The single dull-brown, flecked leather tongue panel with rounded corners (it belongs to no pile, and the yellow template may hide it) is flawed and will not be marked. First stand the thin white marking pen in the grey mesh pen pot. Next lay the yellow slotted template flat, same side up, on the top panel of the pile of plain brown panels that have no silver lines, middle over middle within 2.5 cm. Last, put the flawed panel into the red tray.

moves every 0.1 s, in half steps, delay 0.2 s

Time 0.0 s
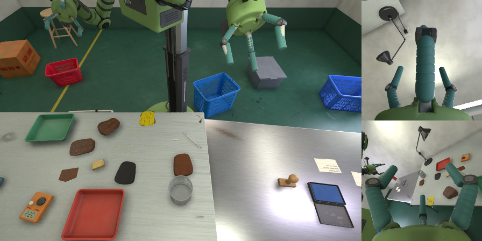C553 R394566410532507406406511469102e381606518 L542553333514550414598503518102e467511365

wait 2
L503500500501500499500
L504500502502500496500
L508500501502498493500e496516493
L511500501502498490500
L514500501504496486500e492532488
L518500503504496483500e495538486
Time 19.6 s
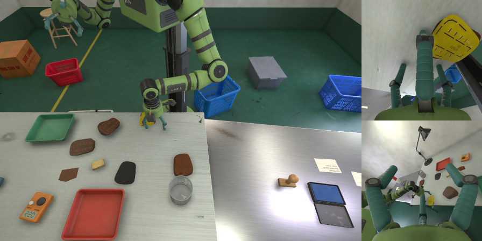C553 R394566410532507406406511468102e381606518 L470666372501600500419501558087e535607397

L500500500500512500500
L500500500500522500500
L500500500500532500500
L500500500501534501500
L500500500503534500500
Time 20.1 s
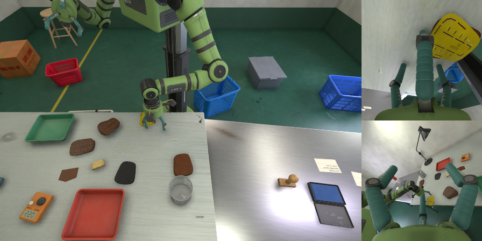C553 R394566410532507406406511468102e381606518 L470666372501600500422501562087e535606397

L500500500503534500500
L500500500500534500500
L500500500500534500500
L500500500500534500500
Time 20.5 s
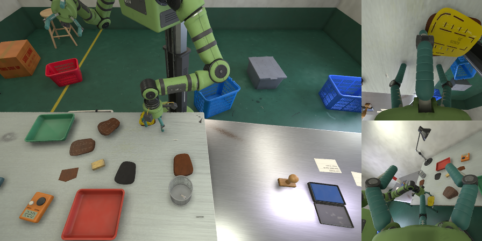C553 R394566410532507406406511468102e381606518 L470666372501600500435500576087e536604394

L500500500500534500500
L500500500500534500500
L500500500500534500500
L500500500500534500500
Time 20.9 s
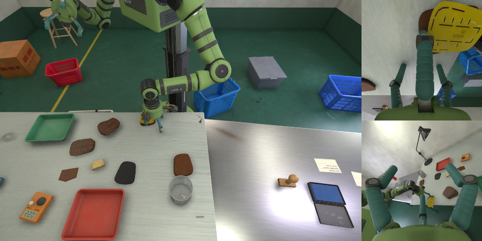C553 R394566410532507406406511468102e381606518 L470666372501600500451500587087e536602391

L500500500500532500500
L500500500500524500500
hold
hold
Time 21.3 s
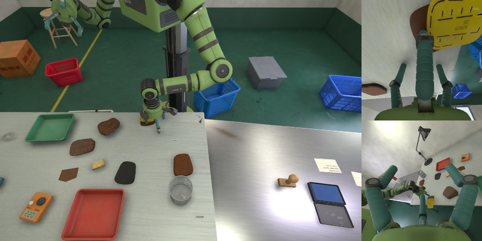C553 R394566410532507406406511468102e381606518 L470666372501600500469500595087e537600388

hold
hold
L500484497492502499500
L499468499482504497496
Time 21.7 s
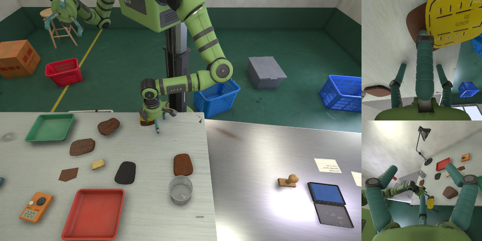C553 R394566410532507406406511468102e381606518 L470666372501600500475500597087e537600388

L498456507469506495500
L493456519461508495489
L485468537455508494500
L478480554453510496493
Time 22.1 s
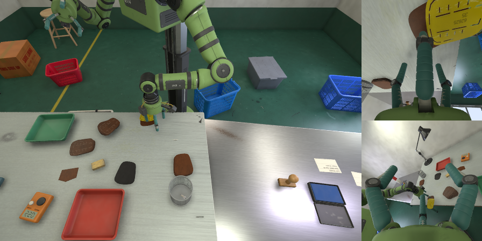C553 R394566410532507406406511468102e381606518 L470662372503599489477511597080e538599387

L473492566453510496500
L472496571452510494493
L470500572452510494500
L469500573452508494492
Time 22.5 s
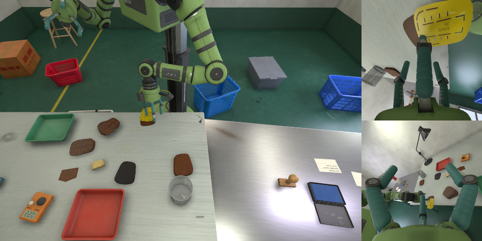C553 R394566410532507406406511468102e381606518 L467659381504593464483536592066e535604393

L470500575452510494500e451550586
L470498575451510496494e458544604
L472500573451510496500e466536618
L473504569449510494500e469526619
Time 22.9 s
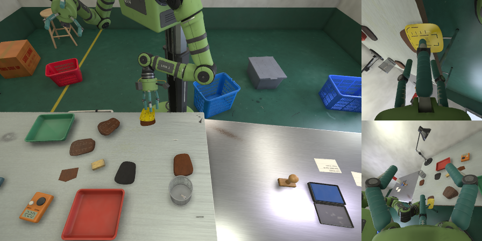C553 R394566410532507406406511469102e381606518 L462659393505580440490560579050e527613403

L477518555452510494497e471516603
L484534536452510494500e475510584
L491546505461508495500e483504556
L497550479470508497500e490502533
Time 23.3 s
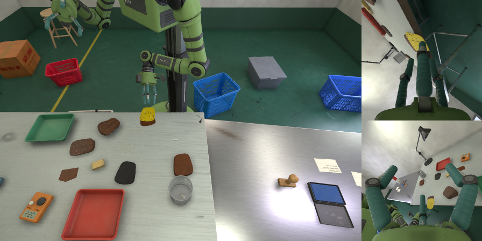C553 R394566410532507406406511468102e381606518 L458660404504560420496580560044e521618422

L498542459483504499500e495500507
L500532452
L501518465
L501508477
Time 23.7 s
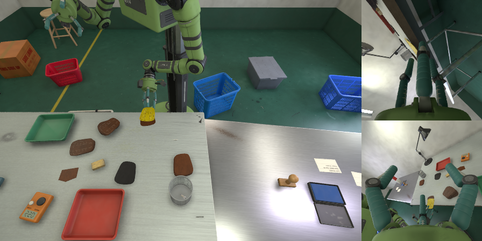C553 R394566410532507406406511468102e381606518 L457668401501546411499589546044e518619429

hold
hold
hold
L500496500500500500488
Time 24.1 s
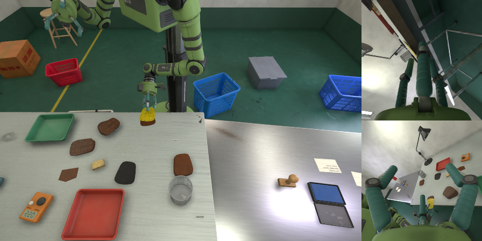C553 R394566410532507406406511468102e381606518 L457669397501546411499589546044e519619428

L500492500500500500480
L501484501
L501478501500500500497
L500468500e514496509
L499462496e516494518
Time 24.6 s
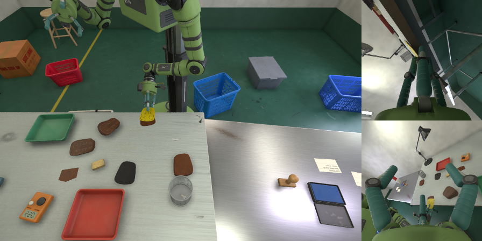C553 R394566410532507406406511468102e381606518 L457668397501546411499589546024e519619427

L501458492e517494517
L499460490
L501472492
hold
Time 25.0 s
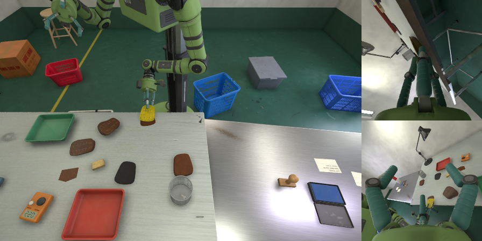C553 R394566410532507406406511468102e381606518 L457663396501546411499589546022e521618429

hold
L500498500499500499478
hold
hold
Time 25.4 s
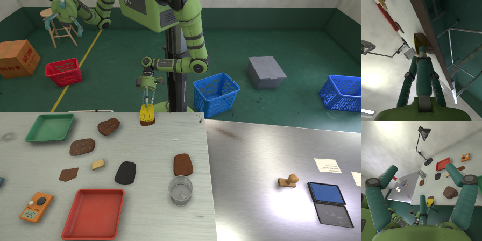C553 R394566410532507406406511468102e381606518 L457659395501546411499589546022e522618429

hold
hold
hold
L506480489504500502500e516494512
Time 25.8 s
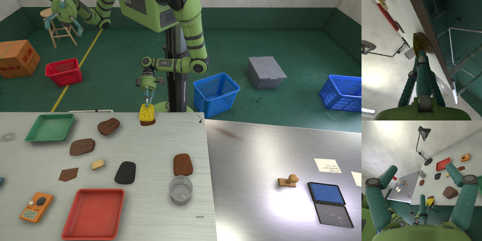C553 R394566410532507406406511468102e381606518 L457659395502545411500589545004e522618429

L514456477508498501500e530488513
L528430456514494501500
L540418440517492501500e547482496
L553420421517492501500e553478488
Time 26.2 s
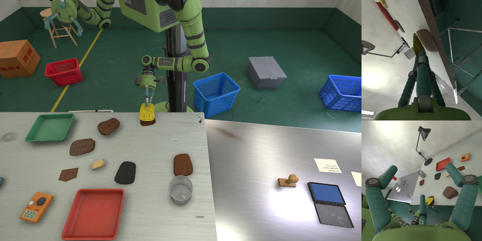C553 R394566410532507406406511468102e381606518 L458655394502548412499588548004e524617431

L561430406514492501500
L567444395511494501500
L570456389511494501500
L572468385508494501500
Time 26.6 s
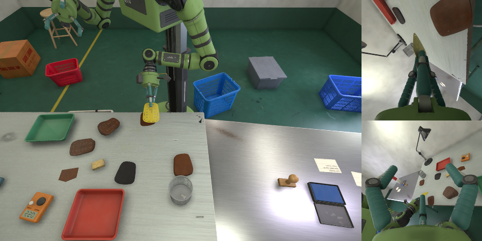C553 R394566410532507406406511468102e381606518 L467643381505557418496582557004e532614429

L572474385504494499500
L573482384497492500500
L573488384493492498500
L575494383487492498500e549448446
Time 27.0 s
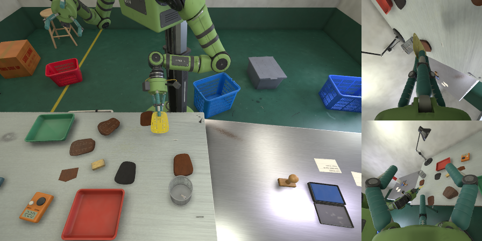C553 R394566410532507406406511468102e381606518 L478637362508560421494580560004e542608418

L575500383485492498500e543450452
L570504387482492497500e534456459
L567506395482492497500
L558506411482492497500
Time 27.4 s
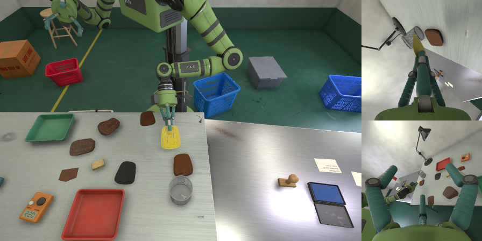C553 R394566410532507406406511468102e381606518 L491636343512555417492584554004e550599409

L547506429485494498500
L528504456
L514502480
hold
